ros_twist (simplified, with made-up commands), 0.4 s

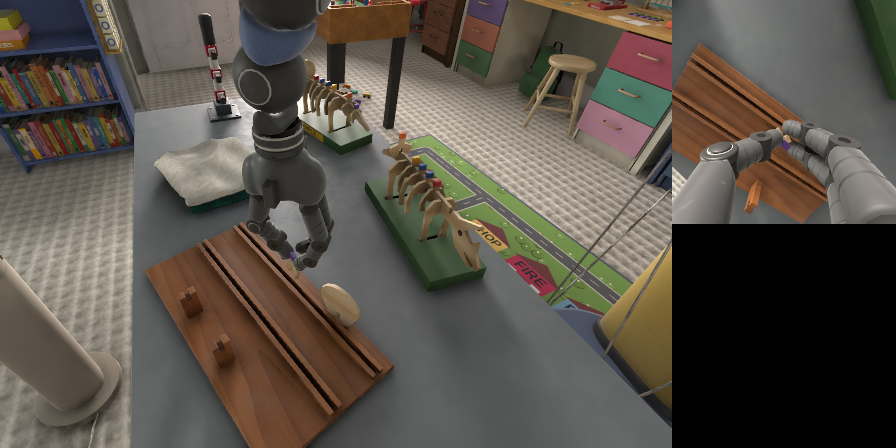R 888 -66 95, -3 1 -100, -88 46 3, 2, tips 0 -13 176, 15 7 177, -15 15 178. Camera 912 325 500, -17 -72 -67, -98 21 2

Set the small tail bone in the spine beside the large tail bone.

twist: {linear: {x: -0.138, y: -0.141, z: 0.130}, angular: {x: 0.02, y: 0.00, z: 0.66}}
gripper: {position: 0.000}
thumb: {thumb_x: 0.000, thumb_y: 0.000, thumb_z: 0.000}
index: {index_x: 0.000, index_y: 0.000, index_z: 0.000}
middle: {middle_x: 0.000, middle_y: 0.000, middle_z: 0.000}
